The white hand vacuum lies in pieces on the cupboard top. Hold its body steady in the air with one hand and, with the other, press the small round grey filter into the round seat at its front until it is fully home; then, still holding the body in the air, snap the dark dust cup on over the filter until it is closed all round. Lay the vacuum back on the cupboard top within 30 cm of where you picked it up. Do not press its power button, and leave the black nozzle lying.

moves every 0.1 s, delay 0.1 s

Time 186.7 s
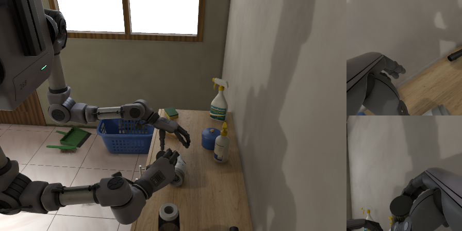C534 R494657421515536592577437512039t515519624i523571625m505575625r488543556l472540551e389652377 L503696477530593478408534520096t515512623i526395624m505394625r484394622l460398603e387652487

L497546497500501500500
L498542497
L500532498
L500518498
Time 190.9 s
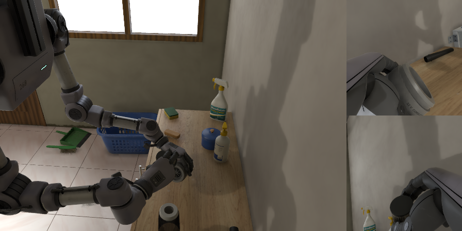C534 R494657421515536592577437512039t515519624i523571625m505575625r488543556l472540551e389652377 L508714461518587454410534529081t515501625i525400626m505409626r485409622l463409608e403651489

L505470473486510504500
L506469472486510504500
R502502501 L505469470486511505500
R504506503 L506468469486511504500
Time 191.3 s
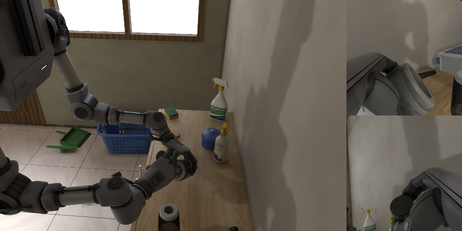C534 R494657421515536592577437512039t515519624i523571625m505575625r488543556l472540551e389652377 L510701449505577436413535536081t514501625i525400626m505409626r485409622l463409608e410650489

R507508504 L506468470487511504500
R508510505 L505467469487511504500
R508509504 L505470472488509504500
R506509504 L503475477490507503500
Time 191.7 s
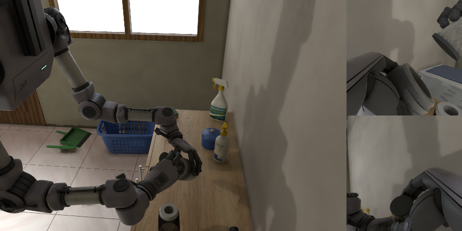C534 R497660422515536592577437512039t515519624i523571625m505575625r488543556l472540551e392651378 L511688435489563423417538542081t514501625i525400626m505409626r485409622l463409608e419647487

R504507503 L502484485494505502500
L501492493
R501500500
L500500501500500500500t503471501i499517503
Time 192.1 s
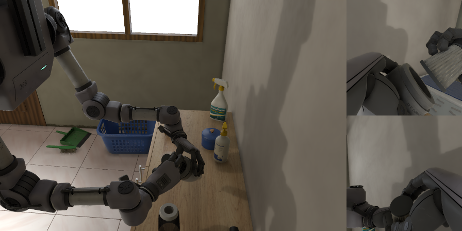C534 R498662423515536592577437512039t515519624i523571625m505575625r488543556l472540551e394651379 L512681429483556419419539544081t514501625i525400626m505409626r485409622l463409608e424645484

hold
R500500500
R501501501499501499500
R503504502496503499500
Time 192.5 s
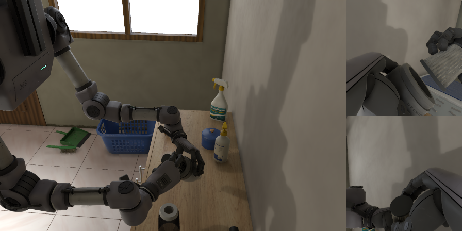C534 R498662423515536592577437512039t515519624i523571625m505575625r488543556l472540551e394651379 L512682430483556419419539544081t515501625i525401626m505409626r485409622l463409608e424645485

R505505503494505499500
R504504503494505499500
R504504503495504499500
R504504503
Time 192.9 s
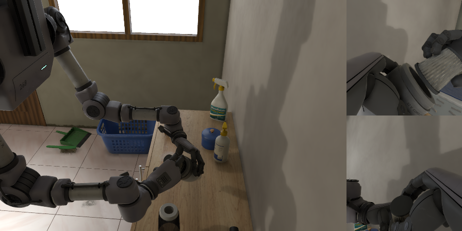C534 R500664424521542588576436512039t515519624i523571625m505575625r488543556l472540551e393651382 L512682430483556419419539544081t515501625i525401626m505409626r485409622l463409608e424645485

R503503503
R501501504
R501502504502499500500
R502504502504497500500 Lt501472501i499516503
